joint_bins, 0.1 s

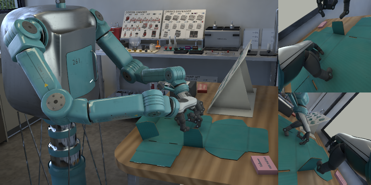R joints 49 26 -38 71 91 -43 -54, 626 -104 95, 28 41 -86, 48 72 50, 39, tips 15 9 115, 15 84 116, 6 43 74. L joints 41 9 -34 78 31 -62 16, 568 35 9, -9 -25 -97, -94 35 -1, 39, tips 15 -10 114, 15 -85 116, 6 -43 74. Torso joints 300. Base. Camera 830 -1115 539, -35 88 -31, 93 36 -5

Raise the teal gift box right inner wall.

121 138 131 136 134 126 124 105 128 128 128 128 128 128 128 128 128 128 128 128 128 128 128 128 63 128 128 128 128 128 128 128 128 128 128 128 128 128
